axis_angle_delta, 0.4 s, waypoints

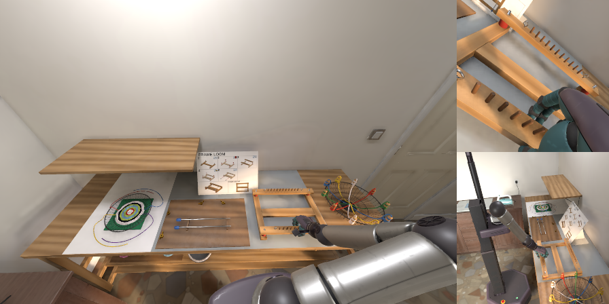R 352 -306 57, 2 -1 -100, 98 -18 2, 30, tips 15 23 124, 24 68 125, 6 68 124, -10 43 56, -22 42 51. Base. Camera 26 135 890, 78 -15 -60, -19 -98 0

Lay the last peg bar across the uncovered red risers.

position: 0.0 0.0 -0.2; gripper: 1.5; thumb: 0.4 3.4 -1.2; index: -0.1 -1.5 -0.5; middle: -0.1 -1.5 -0.6; ring: 0.0 0.0 0.0; little: 0.0 0.0 0.0
base: 0.0 0.0 0.0
